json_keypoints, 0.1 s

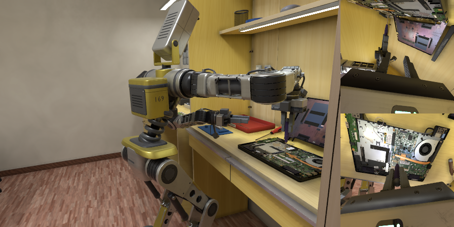R 281 -444 128, 0 0 -100, 9 -100 0, 13. L 260 -274 140, 46 -89 0, 89 46 0, 36. Base. Camera -572 -837 399, 58 78 -22, 80 -60 -5
{"right": {"points": [280.8, -444.6, 248.1, 279.1, -427.8, 128.1, 282.1, -461.0, 128.1]}, "left": {"points": [205.4, -167.0, 139.7, 285.1, -261.0, 139.8, 235.3, -286.6, 139.8]}, "base": [0.0, 0.0, 0.000]}

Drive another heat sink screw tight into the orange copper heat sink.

{"right": {"points": [280.7, -444.5, 243.1, 279.6, -434.3, 123.1, 281.5, -454.5, 123.1]}, "left": {"points": [205.7, -167.0, 139.6, 285.4, -261.0, 139.7, 235.6, -286.6, 139.7]}}
